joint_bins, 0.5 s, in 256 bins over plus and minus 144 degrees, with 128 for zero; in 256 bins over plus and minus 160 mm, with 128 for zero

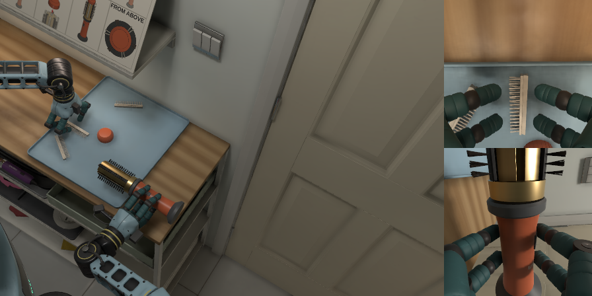R joints 79 16 -117 118 -24 -86 114, 467 75 88, 92 39 -4, 7 -5 100, 34, tips 18 -25 130, 19 25 130, -19 24 130, -19 -24 130. L joints 69 92 -76 110 -92 83 45, 388 447 17, 0 0 -100, 89 46 0, 30, tips 19 23 110, 19 -23 109, -19 -24 109, -19 24 109. Torso joints 589. Base. Camera 178 -460 1213, 40 42 -81, 84 -53 13

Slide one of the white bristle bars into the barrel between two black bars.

128 128 128 128 128 128 128 44 128 128 128 128 128 128 128 128 128 128 128 128 127 127 127 127 127 126 128 68 128 128 128 128 128 128 128 128 128 128 128 128 128 128 128 128
